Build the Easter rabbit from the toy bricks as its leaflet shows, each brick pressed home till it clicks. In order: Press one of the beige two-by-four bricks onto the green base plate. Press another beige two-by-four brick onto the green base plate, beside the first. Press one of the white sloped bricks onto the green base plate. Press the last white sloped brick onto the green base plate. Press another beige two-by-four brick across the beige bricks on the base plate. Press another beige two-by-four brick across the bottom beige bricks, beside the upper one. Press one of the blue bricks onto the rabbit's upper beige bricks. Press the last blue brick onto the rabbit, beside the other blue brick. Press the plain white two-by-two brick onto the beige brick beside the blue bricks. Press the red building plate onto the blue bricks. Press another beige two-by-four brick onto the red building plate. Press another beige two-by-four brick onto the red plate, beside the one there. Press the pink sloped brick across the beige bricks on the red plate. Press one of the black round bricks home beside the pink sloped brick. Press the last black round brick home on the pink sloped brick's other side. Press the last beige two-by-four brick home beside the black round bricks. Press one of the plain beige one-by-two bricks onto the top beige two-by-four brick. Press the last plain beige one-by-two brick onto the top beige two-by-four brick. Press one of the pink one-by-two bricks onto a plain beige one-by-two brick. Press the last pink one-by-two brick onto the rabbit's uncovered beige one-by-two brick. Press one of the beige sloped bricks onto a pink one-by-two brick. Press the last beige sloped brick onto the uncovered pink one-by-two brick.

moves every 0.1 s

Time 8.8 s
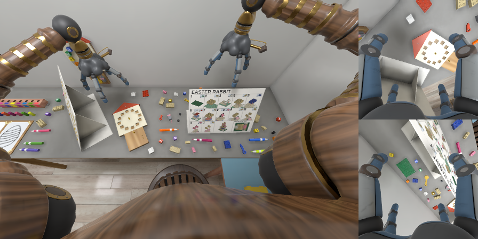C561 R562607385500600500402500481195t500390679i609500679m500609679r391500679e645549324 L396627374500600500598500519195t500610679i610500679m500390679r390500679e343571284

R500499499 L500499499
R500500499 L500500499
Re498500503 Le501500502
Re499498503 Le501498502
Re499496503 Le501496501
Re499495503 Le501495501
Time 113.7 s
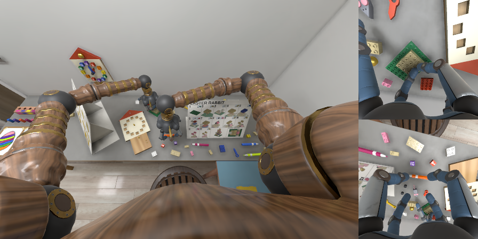C561 R486675325500600500416500554072t500454679i546500679m500546678r454500679e585603357 L446704389500600500448499415002t500509674i646500657m500487678r354500657e379598318

Lt500516510
Lt500518511m501492504
Lt500520511m501492504
Lt500522512m501492504
Lt500524512m501491504
L501516499t500529513m501488504
L501508498t500533513m501485504
L501498498t500535512m501484504
L500492497t500534511m502484504
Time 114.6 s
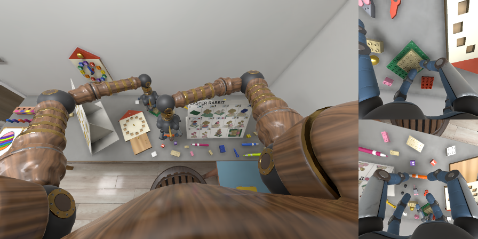C561 R486675325500600500416500554072t500454679i546500679m500546678r454500679e585602355 L446702388500600499448499415033t500531684i646500657m500479679r354500657e379597317

L502486498t500502499m501489503
L507479500t500489494m500495499e502489505
L514478504500498500500t500491493m499497498e509489509
L524484510500492501500t500497496m499499498e521495515
L533492514500487501500m499500499e531500519
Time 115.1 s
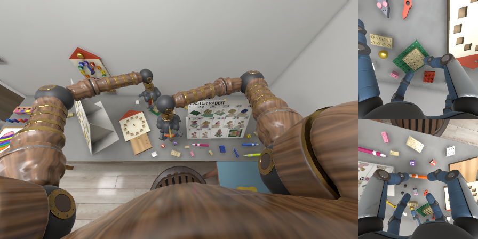C561 R486675324500600500416500554072t500454679i546500679m500546678r454500679e585602355 L452694391500600500452500412045t500532679i646500657m500468679r354500657e382593320

L537497515500484501500e537504520
L537498515500484502500e539505518
L537499515501484502500e541505517
L537500515501483501500e541504515
L536501515501483501500e542505513
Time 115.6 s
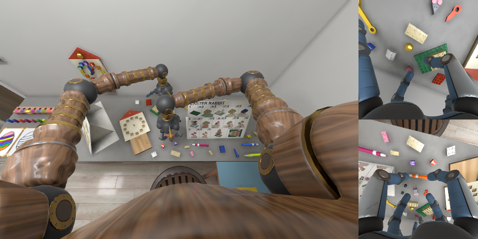C561 R486675324500600500416500554072t500454679i546500679m500546678r454500679e585602355 L472693400497600499483498402044t500532679i646500657m500468679r354500657e402594330

L535502514502484501500e542504512
L533502513502486501500
L529503512501488501500
L524505509501491501500
L520506507501495500500
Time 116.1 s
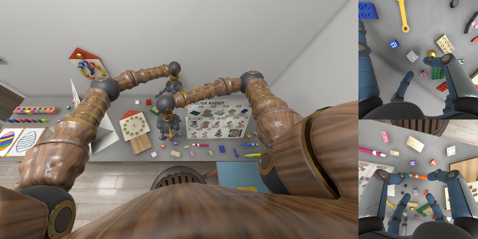C561 R486675324500600500416500554072t500454679i546500679m500546678r454500679e584602355 L489695408495600498509499400044t500532679i646500657m500468679r354500657e423596335

L511509504501498500500
L503511501
L499507499
hold
hold
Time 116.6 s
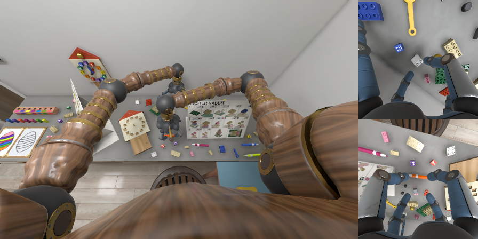C561 R486675324500600500416500554072t500454679i546500679m500546678r454500679e584602355 L492699409495600499511499401044t500532679i646500657m500468679r354500657e429599335

hold
hold
hold
hold
L499506499
L498513499501499500500
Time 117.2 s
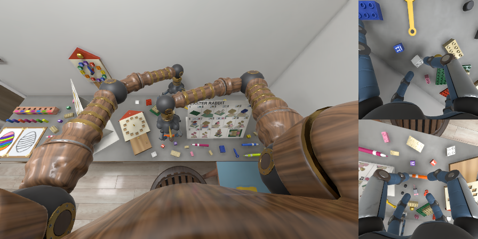C561 R486675324500600500416500554072t500454679i546500679m500546678r454500679e584602355 L492702409495600499511499401044t500532679i646500657m500468679r354500657e429599335

L498516499501498500500e509507498
L499514499e510505499
L500511499
L499508499
L499504498
